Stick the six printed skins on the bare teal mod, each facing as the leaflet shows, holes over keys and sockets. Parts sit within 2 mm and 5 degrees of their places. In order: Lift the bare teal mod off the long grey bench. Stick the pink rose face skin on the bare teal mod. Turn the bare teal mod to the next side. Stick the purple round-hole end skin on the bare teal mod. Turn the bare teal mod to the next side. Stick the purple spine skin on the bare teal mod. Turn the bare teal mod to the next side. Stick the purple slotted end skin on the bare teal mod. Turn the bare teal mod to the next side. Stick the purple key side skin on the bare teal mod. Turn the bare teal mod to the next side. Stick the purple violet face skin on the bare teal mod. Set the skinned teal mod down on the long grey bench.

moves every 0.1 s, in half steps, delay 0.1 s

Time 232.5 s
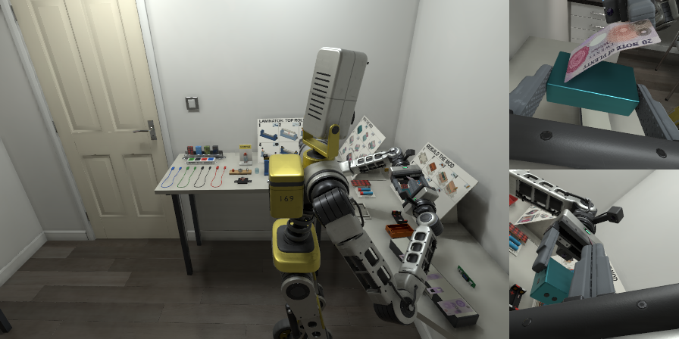C527 R638642485519486597540410480000e583674381 L647658490497529404401509506089e586670566

R508506499492492548500
R506510499491490553500
R503510500490488555500
R502510501491490556500
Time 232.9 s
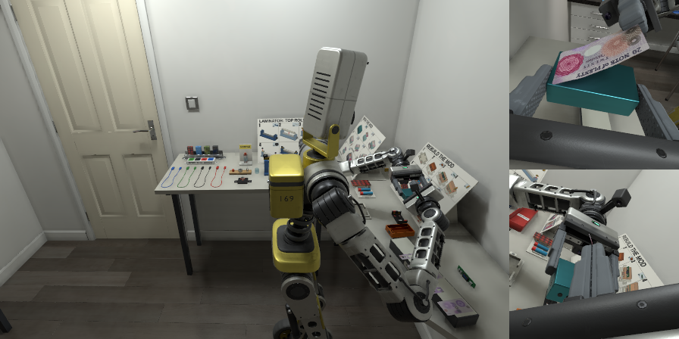C527 R640644485515500599572432489000e591665376 L647658490497529404401509506089e586671566

R504512501494494555500
R504516501497496555500
R506516499499500552500
R507514500500502544500e508486496
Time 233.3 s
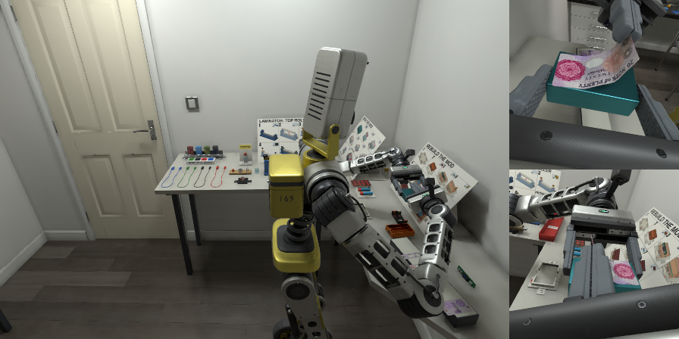C527 R640646486509507599592462495000e594661375 L647658490497529404401509506089e586670566

R507510500501502533500e508488496
R504508501499500522500
R501504498500500510500
R500500500500500503500
